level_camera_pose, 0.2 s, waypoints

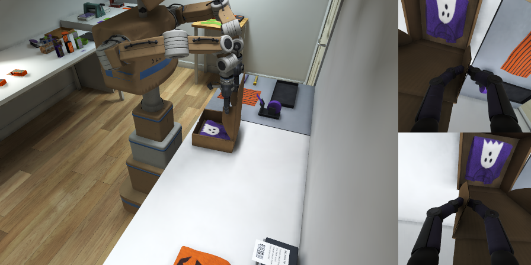R 134 702 995, 8 100 0, 21 -1 98, 0, tips 0 -9 146, 0 6 146. L 197 703 1187, 9 99 -6, 0 6 100, 0, tips 0 8 146, 0 -7 146. Base. Camera 947, 0 64 76, 100 0 0
R533675499508600500521499598000t500500500i500500500 L549676547509599494500506600000t500500500i500500500 B500500500

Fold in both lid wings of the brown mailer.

R534676499508600501518498598000t500516492i500486493 L549676546512599492491509599000t500485492i500515493 B500501500
